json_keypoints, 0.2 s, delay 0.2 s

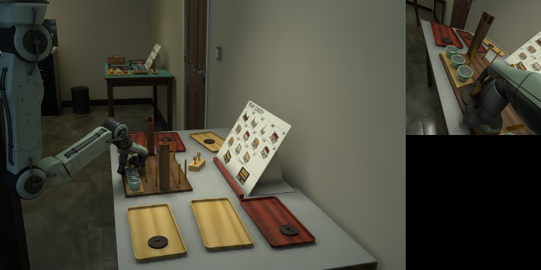R 262 366 24, -15 11 -98, 51 86 1, 31, tips 21 22 133, 22 90 134, 8 54 76, -13 52 68. Base. Camera 652 -1051 648, -7 95 -31, 100 8 2
{"arm": {"points": [280.3, 353.3, 141.6, 249.0, 344.3, 23.3, 275.2, 388.1, 24.0], "thumb": [21.1, 22.2, 132.8], "index": [21.6, 90.4, 134.0], "middle": [8.0, 54.3, 76.1], "ring": [-13.5, 51.6, 67.7]}, "base": [0.0, 0.0, 0.000]}

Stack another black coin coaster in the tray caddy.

{"arm": {"points": [305.5, 347.8, 220.7, 272.6, 338.6, 102.5, 303.1, 383.8, 103.1], "thumb": [19.0, 19.4, 135.7], "index": [20.6, 92.4, 137.0], "middle": [8.0, 52.0, 85.5], "ring": [-13.5, 50.6, 73.7]}, "base": [0.1, 0.0, 0.000]}
